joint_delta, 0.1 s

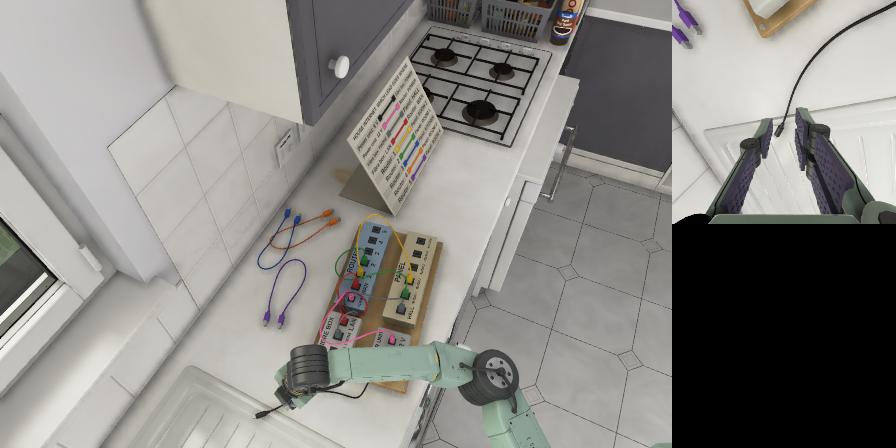R joints 57 102 -72 82 -91 93 143, 838 -150 99, 32 -4 -95, -84 44 -31, 26. Torso joints 612. Base. Camera 549 157 1197, 25 -56 -79, -94 -33 -6

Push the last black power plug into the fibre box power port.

R389493476310540534606500 B500500500
